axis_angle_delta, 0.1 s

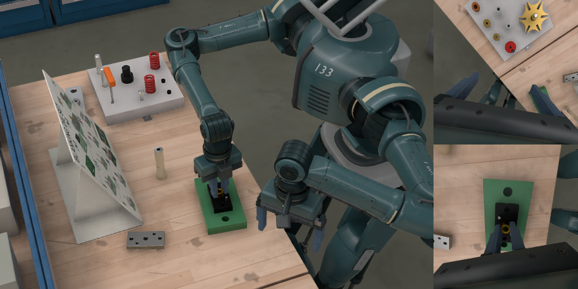R 368 20 60, -1 0 -100, -99 -15 1, 18. L 338 360 245, -1 -2 -100, 66 -75 1, 110. Base. Camera 769 1204 1343, -24 -70 -67, -94 34 -3

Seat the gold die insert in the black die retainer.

right position: 0.0 0.0 -0.6; gripper: 1.2
base: 0.0 0.0 0.0
